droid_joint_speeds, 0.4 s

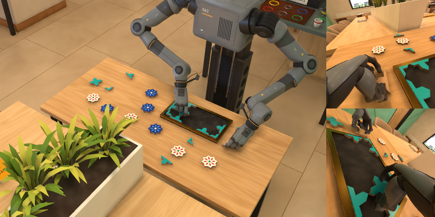R joints 29 48 -87 121 -4 -54 66, 362 -9 19, 0 -1 -100, 80 60 -1, 19, tips 16 22 108, 26 70 109, 6 45 63, -14 43 56. L joints -28 47 -13 119 39 -36 37, 401 292 13, -2 -45 -89, -99 -14 9, 17, tips 17 -23 107, 26 -69 109, 6 -44 75, -13 -40 67. Torso joints 737. Base. Camera 1612 747 1364, -60 -43 -67, -60 80 3

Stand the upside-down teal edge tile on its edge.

[-0.01, 0.00, 0.00, -0.01, -0.01, 0.01, 0.00, 0.96, 0.000, 0.000, 0.000, 0.000, 0.000, 0.000, 0.000, 0.000, 0.000, 0.000, 0.000, 0.000, 0.04, -0.03, -0.05, -0.10, 0.02, 0.05, -0.05, 0.82, 0.000, 0.000, 0.000, 0.000, 0.000, 0.000, 0.000, 0.000, 0.000, 0.000, 0.000, 0.000, 0.000, 0.000, 0.000, 0.000]
